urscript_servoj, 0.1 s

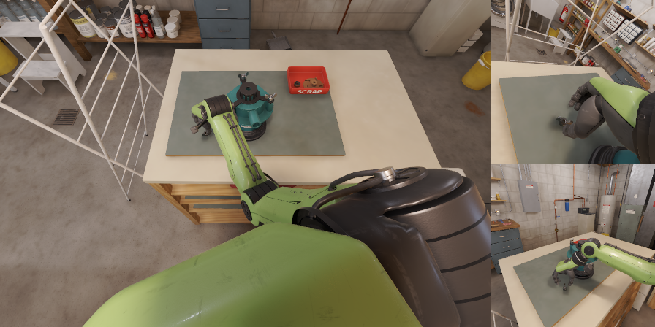R joints 22 -8 84 -67 -12, 608 -75 57, 3 1 -100, 98 22 4, 40, tips 15 19 125, 24 74 126, 7 74 125, -10 40 66. Torso joints 820. Base. Head -24 63. Camera 108 -26 694, 41 -18 -89, -40 -92 0
servoj([0.3779, -0.1410, 1.4620, -1.1731, -0.2112])
rq_move(149)
set_thumb([0.015, 0.019, 0.125])
set_index([0.024, 0.074, 0.126])
set_middle([0.007, 0.074, 0.125])
set_ring([-0.010, 0.040, 0.066])
set_torso([0.820])
set_base([0.000, 0.000, 0.0000])
set_head([-0.4141, 1.1012])

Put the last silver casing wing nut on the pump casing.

servoj([0.3789, -0.1404, 1.4572, -1.1707, -0.2107])
set_thumb([0.015, 0.020, 0.125])
set_index([0.024, 0.075, 0.126])
set_middle([0.007, 0.074, 0.126])
set_base([0.000, 0.000, 0.0003])
